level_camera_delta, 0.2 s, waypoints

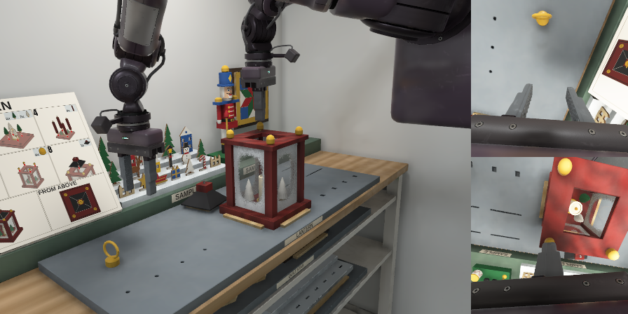R 56 152 967, 0 100 0, -42 0 -91, 0. L -206 258 760, 0 100 0, -87 0 50, 52. Base. Camera 391, -1 26 97, 100 3 0

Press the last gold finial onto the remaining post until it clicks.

R500502499500500500500 L500500500500501501500 B500500500
